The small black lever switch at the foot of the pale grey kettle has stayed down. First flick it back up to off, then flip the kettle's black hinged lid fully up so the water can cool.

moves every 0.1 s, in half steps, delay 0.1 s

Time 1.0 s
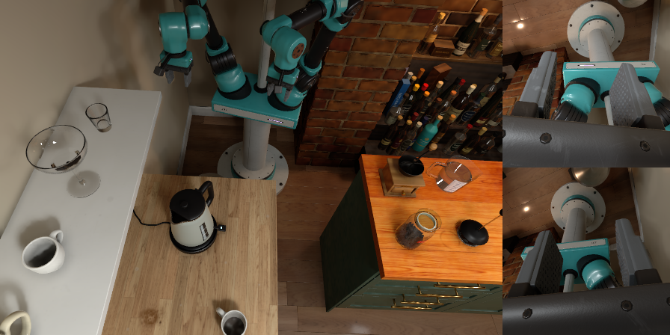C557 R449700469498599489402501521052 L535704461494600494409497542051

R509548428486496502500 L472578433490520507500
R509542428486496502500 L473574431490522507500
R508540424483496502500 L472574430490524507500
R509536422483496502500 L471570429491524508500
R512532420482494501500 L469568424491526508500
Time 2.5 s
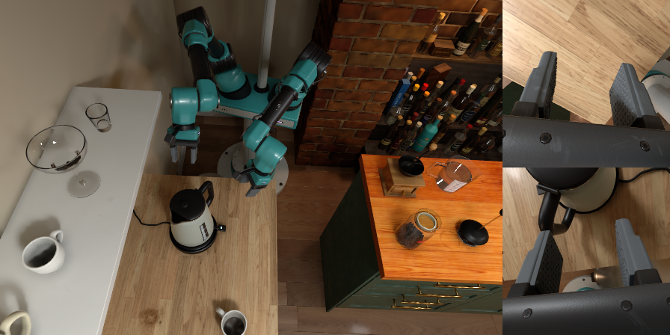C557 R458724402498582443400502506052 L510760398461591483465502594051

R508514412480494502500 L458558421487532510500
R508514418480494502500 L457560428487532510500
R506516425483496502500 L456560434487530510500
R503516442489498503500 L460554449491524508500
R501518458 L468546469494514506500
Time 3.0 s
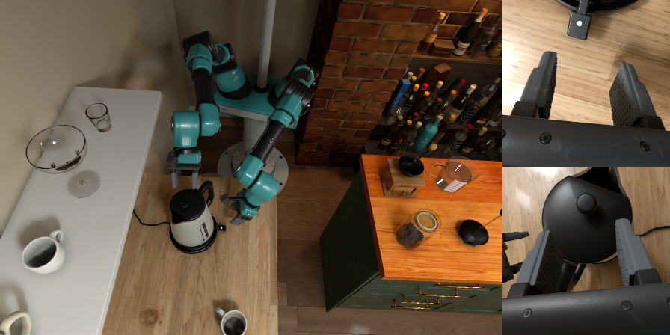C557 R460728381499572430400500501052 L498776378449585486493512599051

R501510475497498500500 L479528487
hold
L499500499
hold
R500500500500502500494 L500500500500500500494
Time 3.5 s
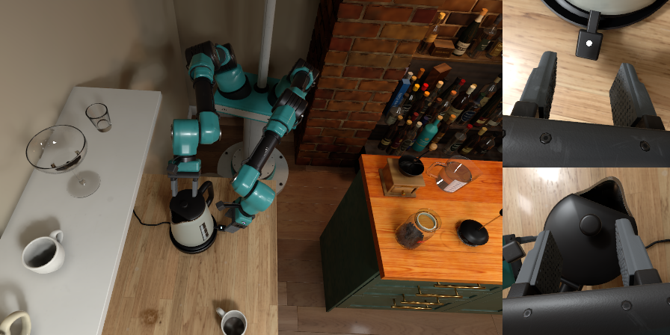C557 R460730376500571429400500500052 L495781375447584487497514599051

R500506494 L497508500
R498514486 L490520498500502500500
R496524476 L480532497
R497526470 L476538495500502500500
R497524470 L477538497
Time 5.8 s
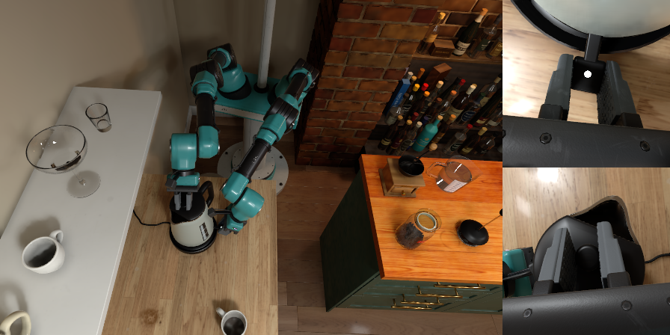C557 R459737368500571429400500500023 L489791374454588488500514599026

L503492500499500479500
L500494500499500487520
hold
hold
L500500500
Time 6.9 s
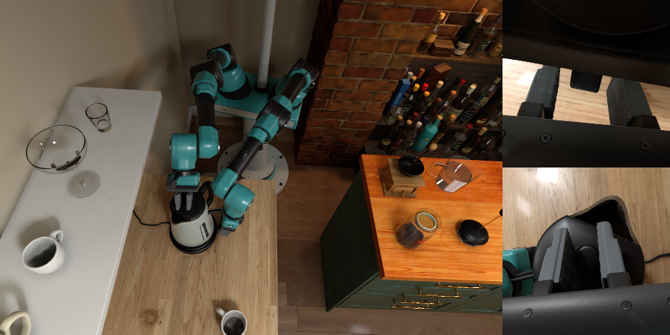C557 R459737368500571429400500500023 L489789374470594487502514599046

L506458536501492524500
L505462543501492530500
L502468545502490534500
L500472544502490534500
L497476544502490534500
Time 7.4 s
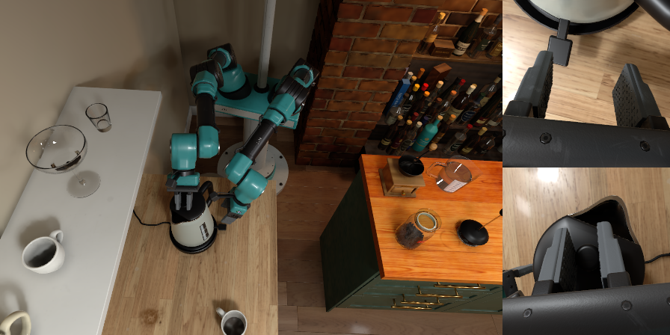C557 R459737368500571429400500500023 L491777384450585485492513599058

L496480542503490533500
L496482540503490533500
L495484538502490534500
L493486537501492533500
L492486535502492534500
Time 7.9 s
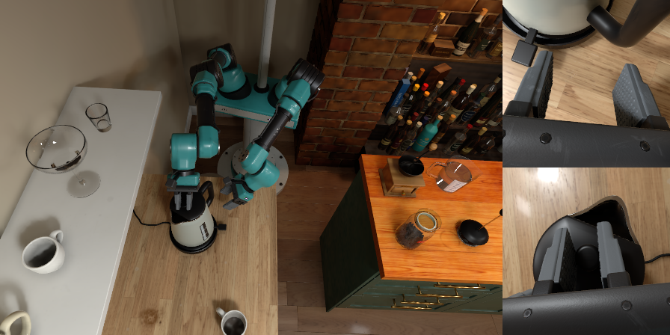C557 R459737368500571429400500500023 L490771396427565480479507597058

L489488532503492533500
L487488527502492531500
L484490521501492530500
L487494510501494524500
L487496504501496518500
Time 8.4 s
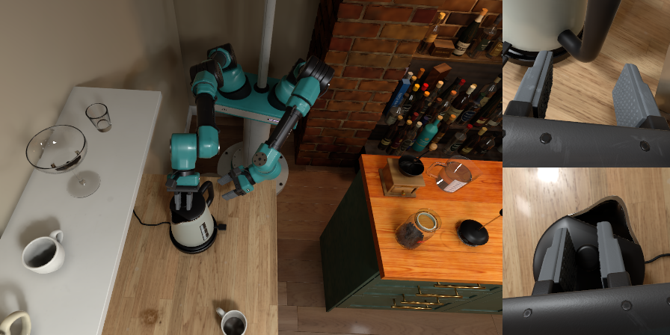C557 R459737368500571429400500500023 L487768404413542473469498595058

L492496500501498510500
hold
hold
hold
L485504495500500500488
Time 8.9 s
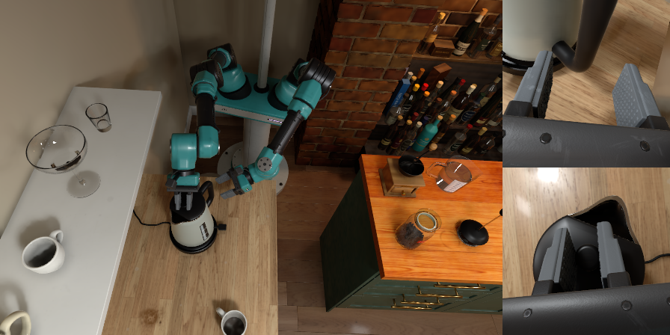C557 R459737368500571429400500500023 L485767404411534471468495594058

L468508489500498500500
L454512486
L449512485500498500500
L457512486
L469508488
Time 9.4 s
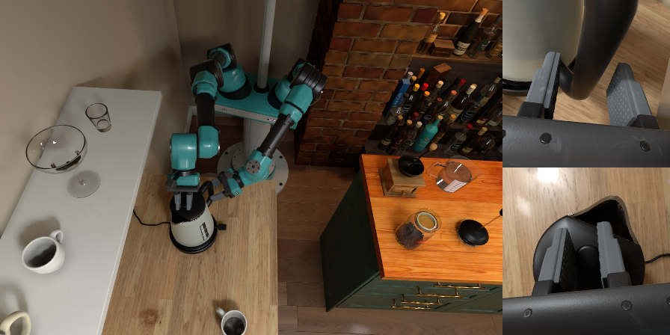C557 R459737368500571429400500500023 L475770401411534470466495594046

L483504494
hold
L500500500
L500500500500500500460
L500500500500500500460
L500500500500500500460
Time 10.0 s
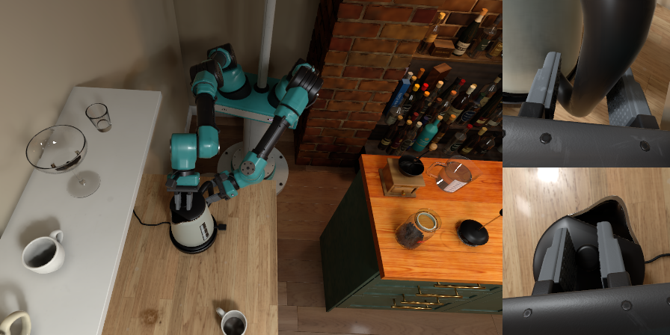C557 R459737368500571429400500500023 L472771400411534470466495594040

hold
hold
hold
hold
hold
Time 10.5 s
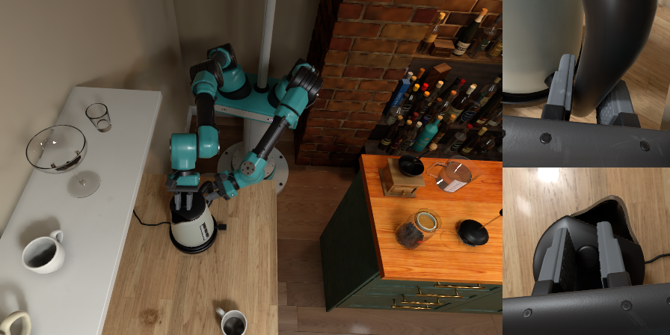C557 R459737368500571429400500500023 L472771400411534470466495594023

R500494500498502504500 L501504501506500497500
R501490499496502507500 L501508501510500496500
R500482500493502513500
R500474503490502515500
R503464511487502521500 L501508501507498496500
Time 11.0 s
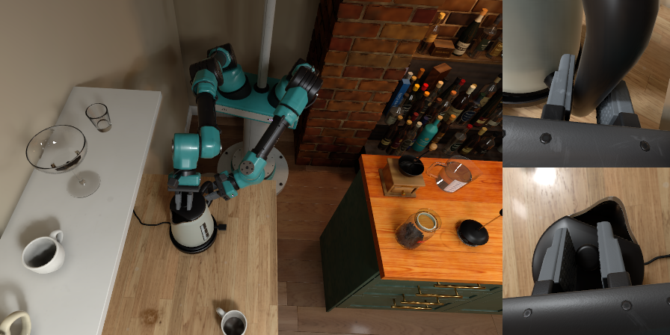C557 R460737368498569428400497500023 L472771400411535471467494594023

R505468517484504524500
R509468521482504525500
R512472522482504522500 L503506503507498499500
R512476524484506521500
R513478526484506521500 L503504503506498500500
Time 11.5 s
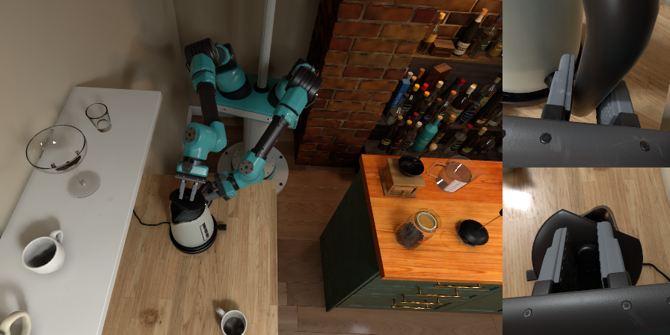C557 R462728372480554418404474507023 L471771400411536470467495594023

R515482527482506522500 L501502501
R516484529481508524500 L501502501504500502500
R516488532482510522500
R518492533481512521500 L501500501501500501500
R519496534478514521500
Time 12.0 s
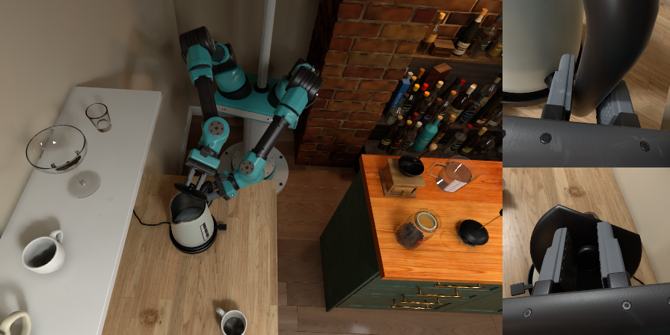C557 R466723380463532413412457521023 L471771400411535470466495594023

R518500533480514519500
R515502527483510514500
R509504519488506508500
R504504510496504504500
hold
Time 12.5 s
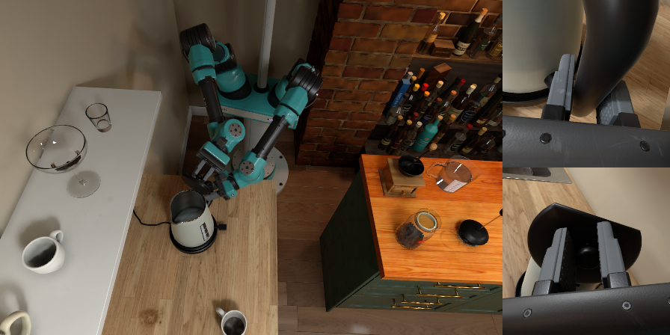C557 R471722387452509413422450538023 L472771400411535470466496594023

hold
R499504501500502500527 L500498500506500500527
hold
L500500500503500500500
hold
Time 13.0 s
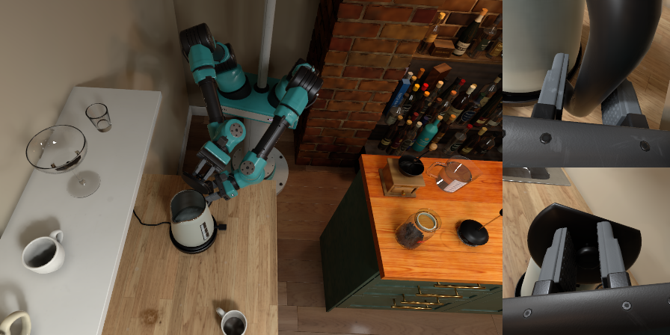C557 R471722388451508413422450539023 L472771400411535470466494594037

R500504500
hold
hold
hold
hold
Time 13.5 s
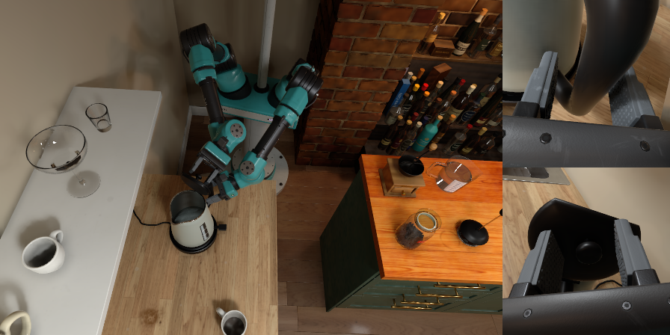C557 R471722388451508413423450539050 L472771400411535470466494594050

hold
R500500503501500501510 L503500500500500500510
R504500516 L513500505
R508498531500500500540 L528498509500500500540
R514496550 L545494515500500500534
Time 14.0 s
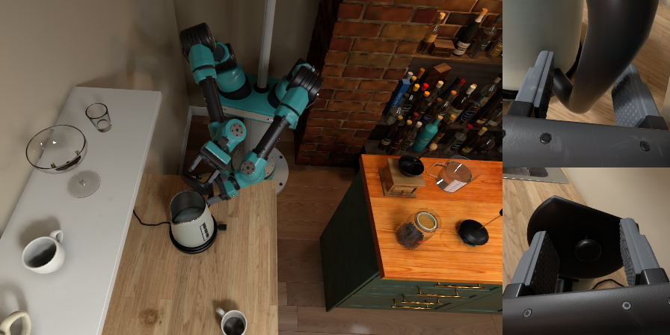C557 R471722389451509413423449539060 L473771400411535470466494594060

R517494561 L555492520
R518488568 L559490521
R517486567 L557488520
R514486553 L546486517
R510490537 L535490511
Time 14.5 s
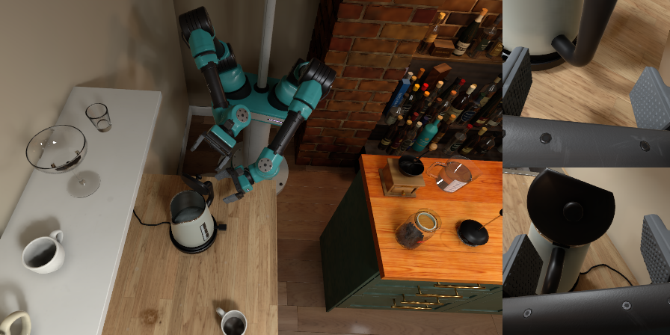C557 R475720404451508413423450539094 L486769405411535470466494594094

R504496518 L517496506
hold
R500500500
hold
hold
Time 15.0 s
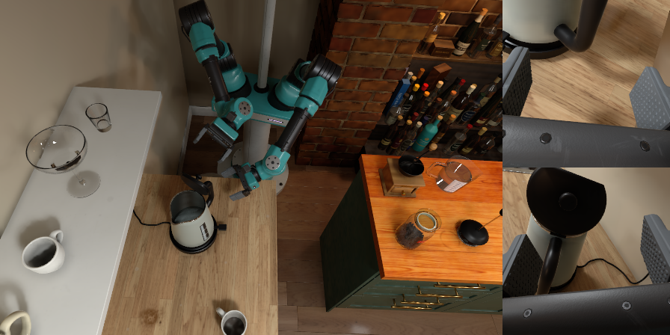C557 R477718411451509413423450539094 L492767407411535470466494594094

hold
hold
hold
hold
hold
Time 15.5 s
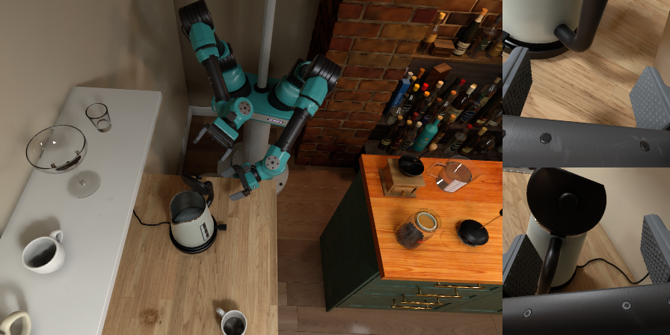C557 R477718411451509413423450539094 L492767407411535470466494594094

done
